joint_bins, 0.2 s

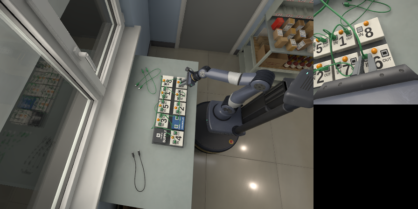R joints 25 2 110 24 37 -39, 446 -121 857, 58 0 -82, -1 -100 0, 15. Torso joints 277. Base. Camera 555 520 1935, 5 -38 -93, -99 -13 -1

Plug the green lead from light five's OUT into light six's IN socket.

127 129 128 124 128 132 0 128 128 128 128
